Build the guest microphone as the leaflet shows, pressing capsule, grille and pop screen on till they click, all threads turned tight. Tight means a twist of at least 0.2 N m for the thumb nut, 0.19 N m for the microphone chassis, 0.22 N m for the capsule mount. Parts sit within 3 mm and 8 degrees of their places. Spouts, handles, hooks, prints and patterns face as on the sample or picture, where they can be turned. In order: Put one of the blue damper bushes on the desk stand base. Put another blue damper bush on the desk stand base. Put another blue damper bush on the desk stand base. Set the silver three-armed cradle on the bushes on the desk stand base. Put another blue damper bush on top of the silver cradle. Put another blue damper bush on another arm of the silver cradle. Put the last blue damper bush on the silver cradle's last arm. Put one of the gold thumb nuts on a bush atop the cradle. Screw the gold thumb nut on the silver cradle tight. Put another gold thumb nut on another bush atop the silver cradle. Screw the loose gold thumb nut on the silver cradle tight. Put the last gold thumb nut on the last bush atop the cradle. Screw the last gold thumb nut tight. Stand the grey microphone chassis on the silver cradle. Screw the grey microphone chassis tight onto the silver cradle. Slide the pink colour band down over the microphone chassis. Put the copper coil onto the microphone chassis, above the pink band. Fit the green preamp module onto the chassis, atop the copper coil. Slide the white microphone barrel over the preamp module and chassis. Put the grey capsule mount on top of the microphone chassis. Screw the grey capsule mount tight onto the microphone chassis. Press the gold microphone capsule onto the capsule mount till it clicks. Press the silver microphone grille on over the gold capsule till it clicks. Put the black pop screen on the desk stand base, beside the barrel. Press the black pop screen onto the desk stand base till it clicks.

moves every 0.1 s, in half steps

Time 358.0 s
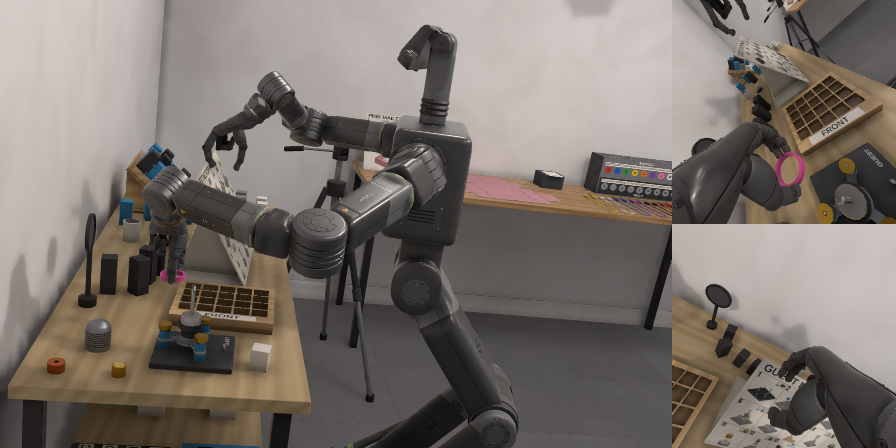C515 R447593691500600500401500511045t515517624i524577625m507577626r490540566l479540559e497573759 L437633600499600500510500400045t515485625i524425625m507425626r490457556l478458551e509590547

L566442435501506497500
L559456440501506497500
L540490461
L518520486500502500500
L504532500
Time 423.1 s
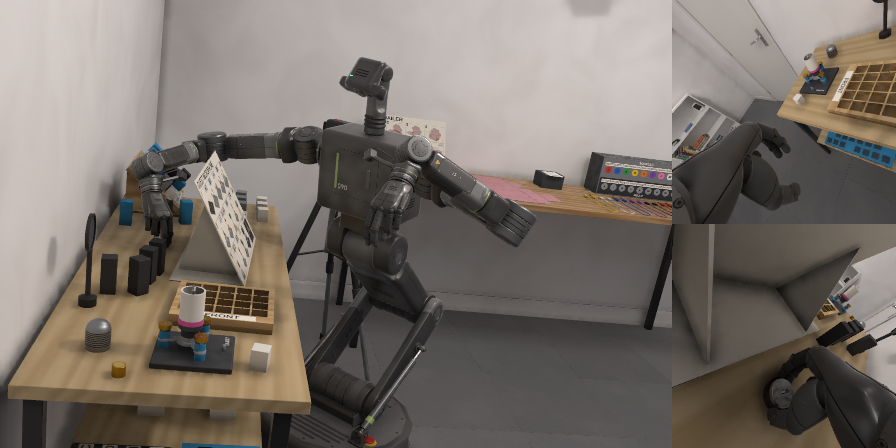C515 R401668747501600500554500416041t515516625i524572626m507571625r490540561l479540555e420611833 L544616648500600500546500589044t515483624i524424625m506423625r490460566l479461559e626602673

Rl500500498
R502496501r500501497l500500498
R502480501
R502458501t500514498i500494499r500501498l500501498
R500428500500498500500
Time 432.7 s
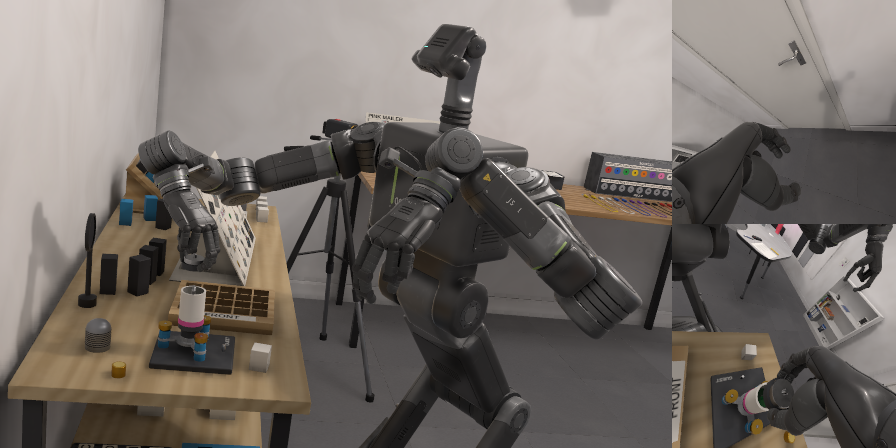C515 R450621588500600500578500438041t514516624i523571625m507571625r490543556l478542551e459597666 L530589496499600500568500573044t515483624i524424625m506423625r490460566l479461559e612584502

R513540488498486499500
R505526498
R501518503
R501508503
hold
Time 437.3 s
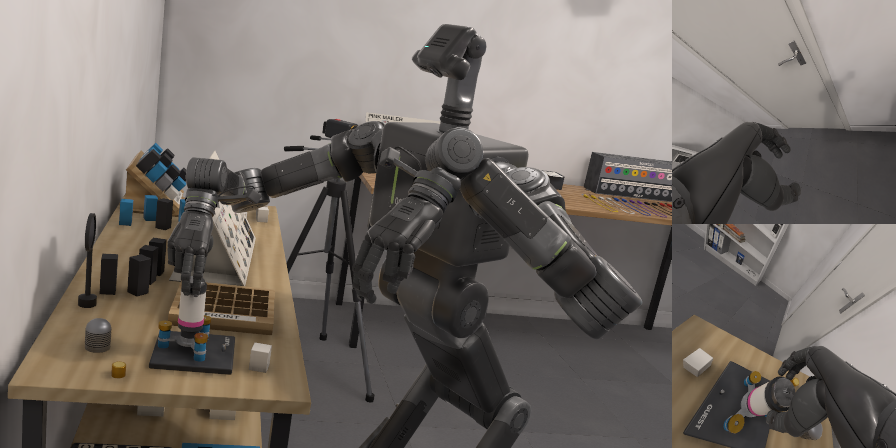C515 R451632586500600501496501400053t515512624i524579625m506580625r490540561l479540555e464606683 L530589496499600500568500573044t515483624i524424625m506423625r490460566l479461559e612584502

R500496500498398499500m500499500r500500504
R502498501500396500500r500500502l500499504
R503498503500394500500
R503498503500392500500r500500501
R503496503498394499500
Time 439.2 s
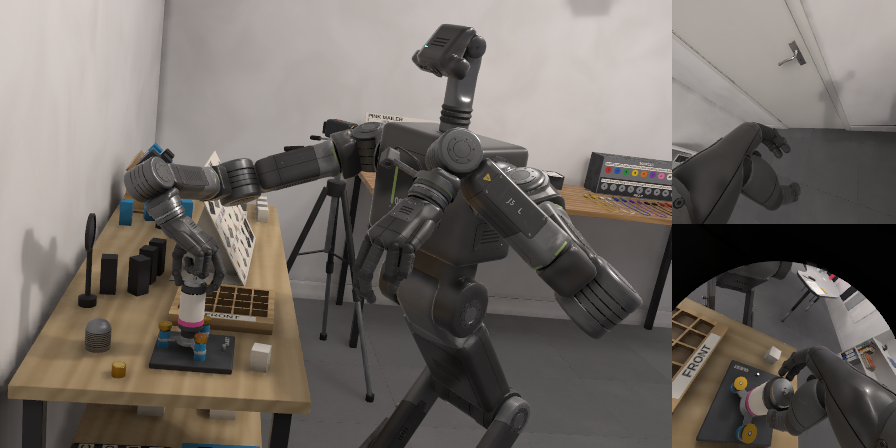C515 R451632586500600500599500484048t515514624i523577625m506577625r490540566l478539560e460595654 L530589496499600500568500573044t515483624i524424625m506423625r490460566l479461559e612584502

R501498503498490499500t499500500i500495500m500495500
R501498503500496500500t500501500i501500500m500501500
Rt500507500i500498500m500499500r500500499l500500499
R501498503500504500500t501515498i499495499m500495499r500500497l501500497
R501498503500522500500t501522496i499491498m500491497e495498524
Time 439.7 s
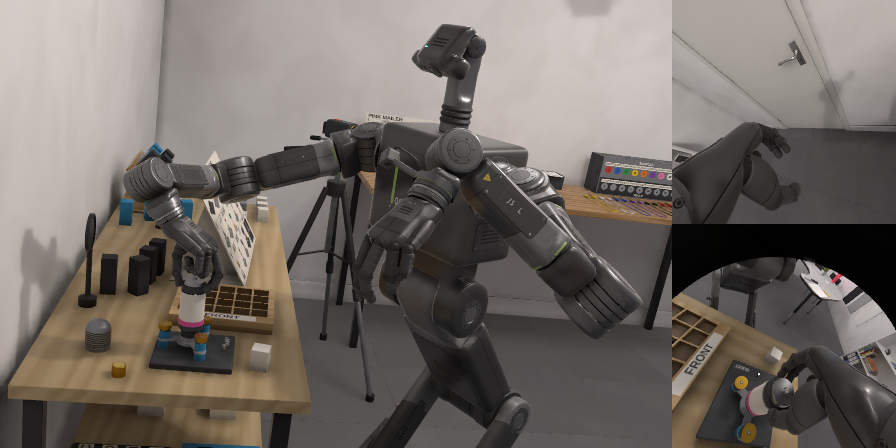C515 R451632586500600500599500484042t515516624i523573625m506573625r490540564l479539558e459593653 L530589496499600500568500573044t515483624i524424625m506423625r490460566l479461559e612584502

R502498501500546500500t502522496r500500497l501501497
R502498501500576500500t502523495i499490498m500491498r500500497l501501497
R502498501498598499500r500500497
R502498501497610501500i499490498r500500497l500500498
R502498501498612499500r500501497l500500498
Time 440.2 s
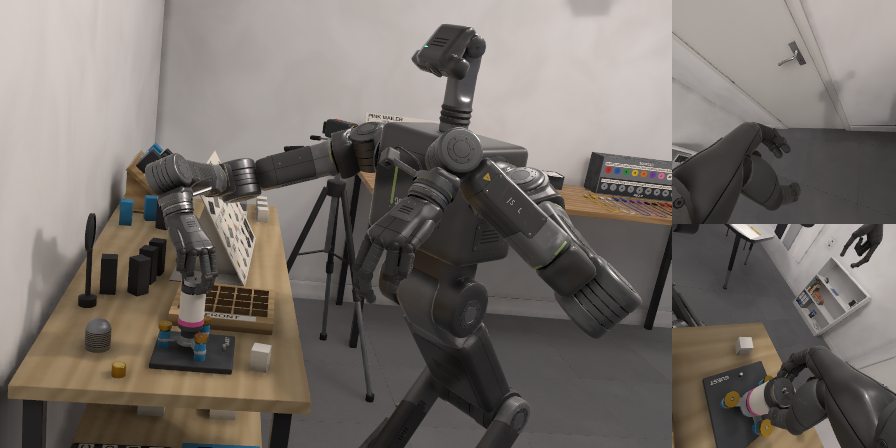C515 R451632586499600501567501426040t514517624i524572625m507572625r490540560l479540554e459598672 L530589496499600500568500573044t515483624i524424625m506423625r490460566l479461559e612584502

R500498500500608500500
R500498500500606500500m499490497r500501498l500501498
R502498501499602502500
R501498503498600499500
R501498503498602499500t504522495r499501499l500501499e510524497
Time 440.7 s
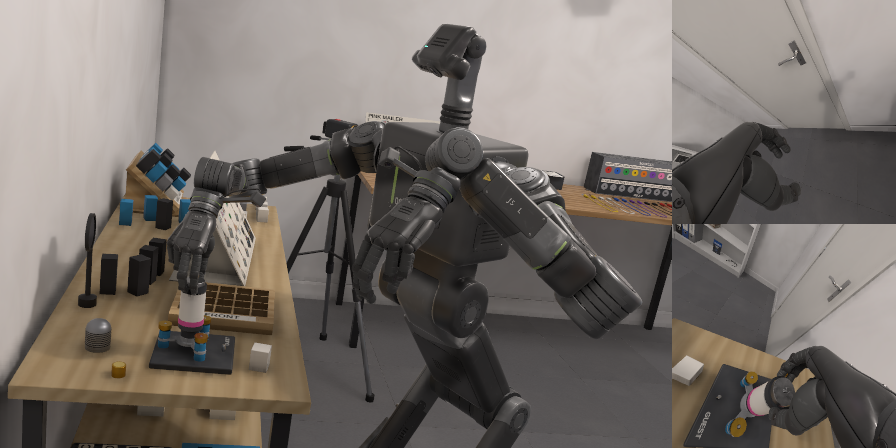C515 R451632586500600500473500404040t514517624i524572625m506572625r490541557l479541552e461600686 L530589496499600500568500573044t515483624i524424625m506423625r490460566l479461559e612584502

R499498502500604500500
R499498502502608501500
R501498503502608501500e502518430
R501498503500592500500
R501498503500568500500
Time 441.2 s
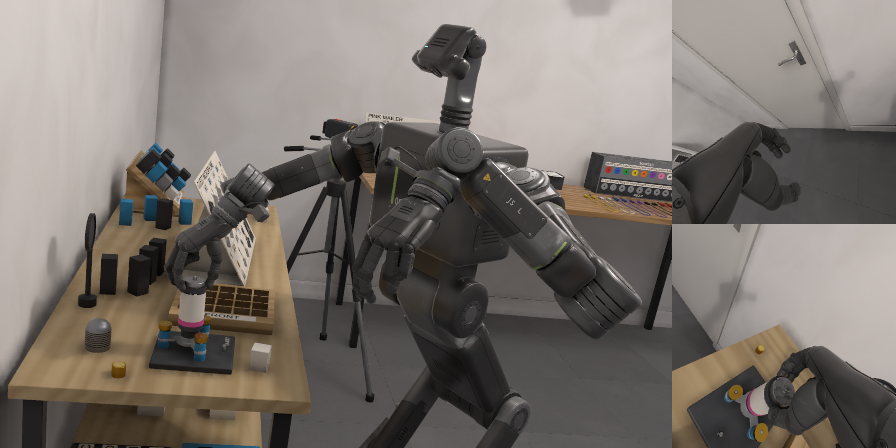C515 R450632586500600499409499458040t515518624i524572625m506572625r490542556l478542551e463607674 L530589495499600500568500573044t515483624i524424625m506423625r490460566l479461559e611584502

R501498503503538499500
hold
hold
R501498503500494500500t503516498i499492499m500492498r500501499
R501498503500486500500t501506500i499497500m500497500r500501500
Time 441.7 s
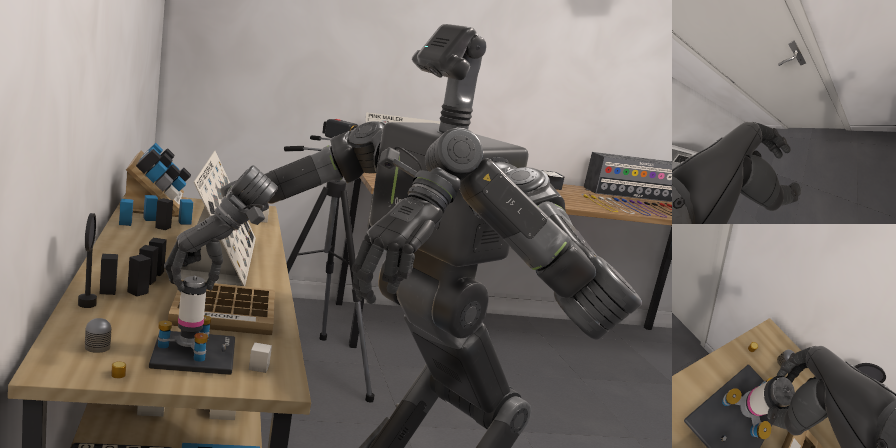C515 R450632586500600500406500466041t516517624i524573625m506572625r490543556l478542551e464608670 L530589496499600500568500573044t515483624i524424625m506423625r490460566l479461559e611584502

R501498503500470500500t499500500i500501500m500501500r500499500
R502498501500454500500t499499500i500501500m500501500r500499500
R502498501500428500500t499499500i500502500m500502500
R502498501501408498500t500498500i500502500m500502500e489468565
R501498503500400500500t500497500i500504500m500503500
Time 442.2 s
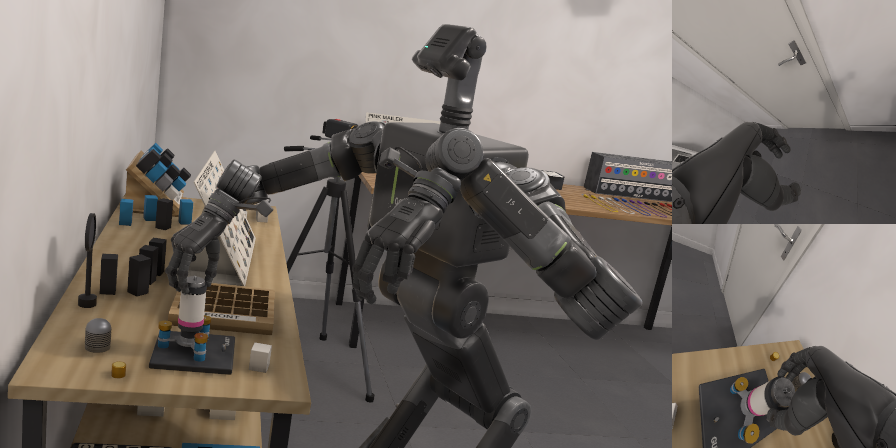C515 R451632586500600501433501425046t515515625i524575625m506576625r490542556l478542551e462604681 L530589496499600500568500573044t515483624i524424625m506423625r490460566l479461559e612584502

R501498503498402499500t500498499m500503499
R501498503498408499500m500503500r500500503l500499501
R499496502498410499500t500501500i500501500r500499504l501498505
R501498503500412500500i500501500m501501500l500499504
R502498501500410500500i500501500r500499506l500499503
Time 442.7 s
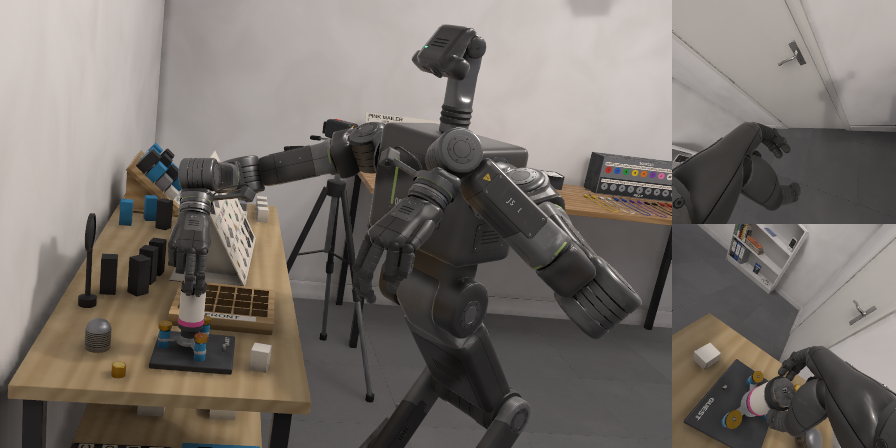C515 R451632586500600501518501402051t515514624i524579625m506579625r490541560l478540555e460598684 L530589496499600500568500573044t515483624i524424625m506423625r490460566l479461559e611584502

R502498501500406500500l500500502
R502498501498402499500r500500504
R503498503498396499500r500500502l501500502
R503498503500398500500
R504496501500416500500l500500502
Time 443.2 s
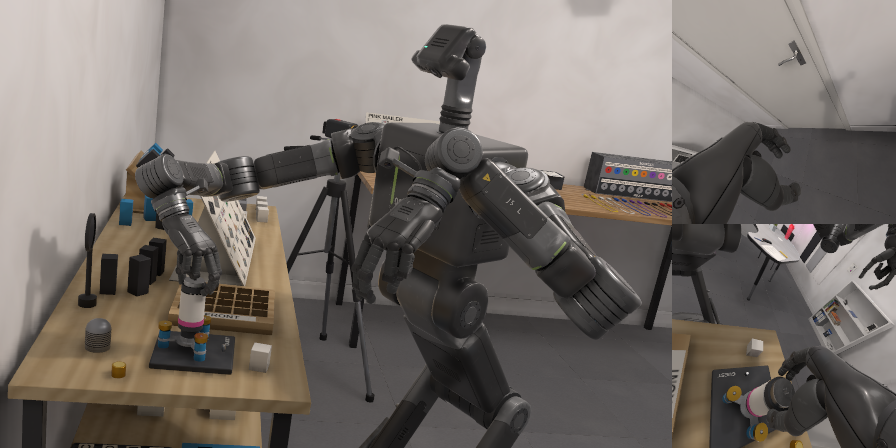C515 R451632586500600500587500450051t515514624i524579625m507580625r490540566l479540558e458596667 L530589496499600500568500573044t515483624i524424625m506423625r490460566l479461559e611584502

R502496501500438500500l500500502
R501498503499466502500
hold
R500498504500498500500
Rt499501500
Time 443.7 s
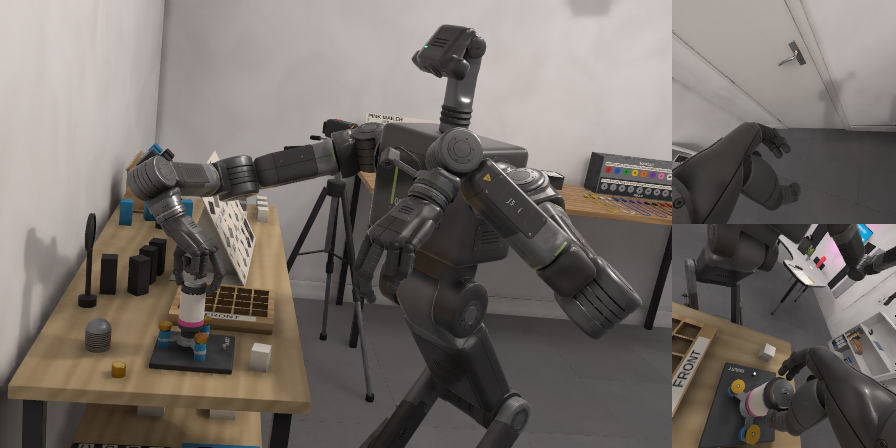C515 R451632586500600500595499470051t515513624i524579625m507580625r490540566l478539559e458594659 L530589496499600500568500573044t515483624i524424625m506423625r490460566l479461559e612584502

hold
Rt500503500i500497500m500498500
R502498501499494502500t500501500i500495500m500496500
R501498503499490502500i500495500m500496500
R502498501500492500500i500495500m500496500
Rm500496500
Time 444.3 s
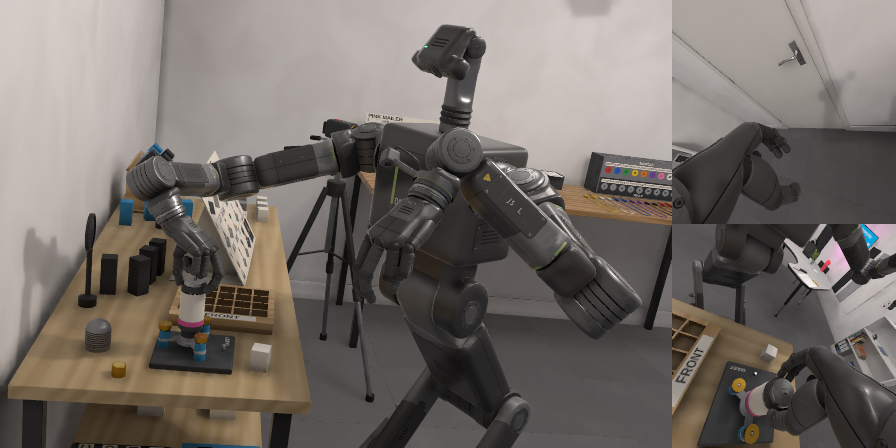C515 R451632586500600500597500474046t516514624i524573625m507575625r490540566l478539559e458593657 L530589496499600500568500573044t515483624i524424625m506423625r490460566l479461559e612584502

Rt500504500i500499500m500499500
R501500503500502500500t500513498i499496499m500497499r500500498l501500498
R501500503500522500500t500521496i499493498m499494498r500500497
R501498503500546500500t500522496i499491498m499493498r500500497l501500497
R502498501500576500500t501523496i499489498m500491498r500500497e499514573
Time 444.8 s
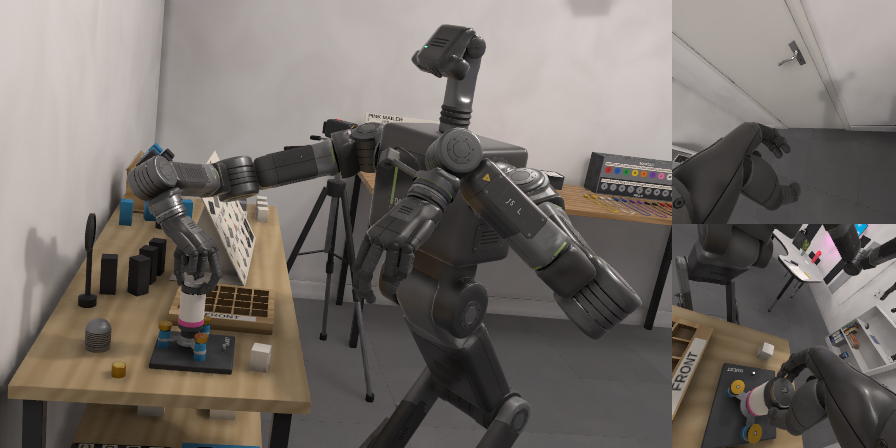C515 R451632586500600500594500465041t515516624i524572625m506572624r490540564l479540558e458595661 L530589496499600500568500573044t515483624i524424625m506423625r490460566l479461559e611584502

R502498501500598500500i499488498r500500497l500500498
R500498500500608500500t503523496r500500497l500500498
R500498500500608500500r500500497l500500498
R500498500498604499500
R500498500497600501500t504522495r500501498l500501498
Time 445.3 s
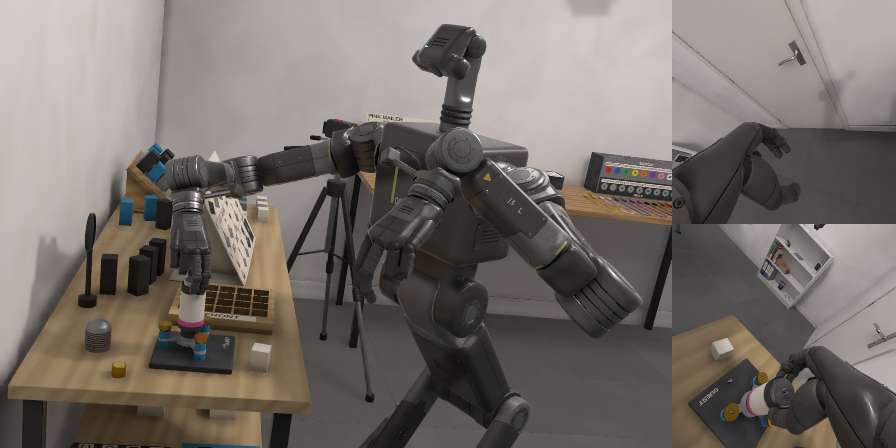C515 R451632586500600501534501406040t514517624i525571625m507572625r490540559l479540554e460598682 L530589496499600500568500573044t515483624i524424625m506423625r490460566l479461559e612584502

R501498503500596500500
R501500503500594500500t504521496i498490498r500501498l500501498
R501500503500596500500
R502500501500602500500t504519496r500501499l500501499
R501500503501608498500l500501499
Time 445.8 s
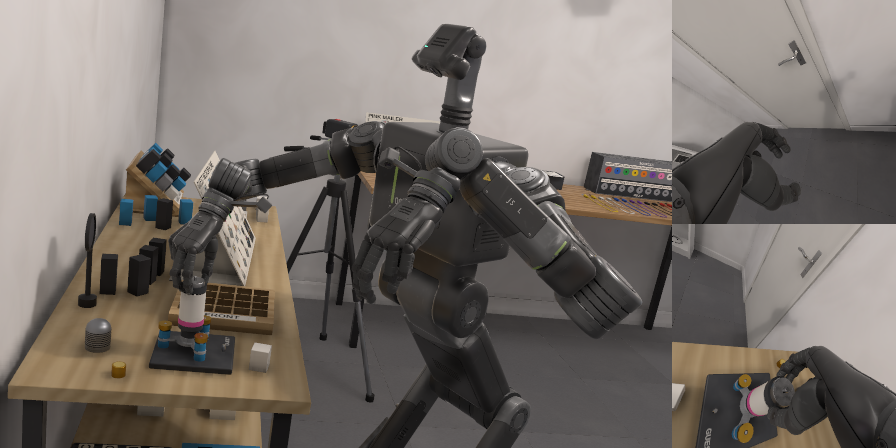C515 R450632586500600500443500418040t515517624i524572626m507572625r490541557l478541551e461601684 L530589496499600500568500573044t515483624i524424625m506423625r490460566l479461559e612584502

R501500503501606498500m499492498r499502499
R501500503502592501500
R501498503502566501500e506512438
R501498503503538499500
Rt503520496i498488497m500491497
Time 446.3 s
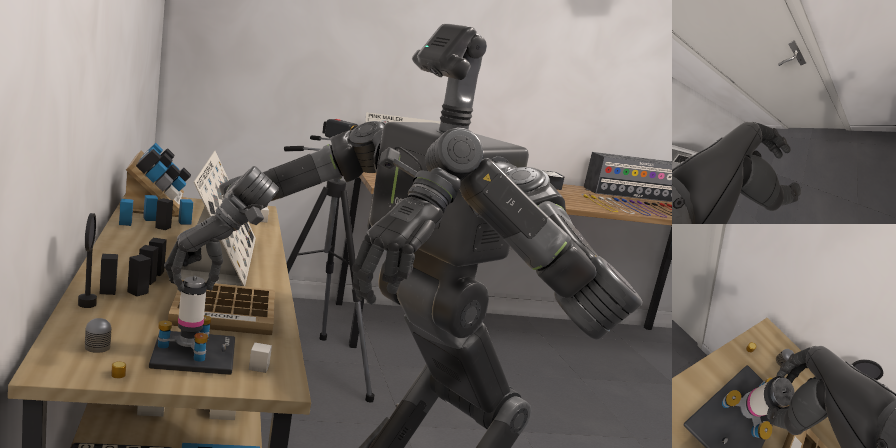C515 R450632586499600499404499471040t516517624i524572626m506572625r490543556l478542551e463606669 L530589495499600500568500573044t515483624i524424625m506423625r490460566l479461559e612584502

hold
hold
R503498503500494500500t501510499i499494499m500495499
R503498503500486500500t499500500i501500500m500500501
R502498501500470500500t500499500i500501500m500501500
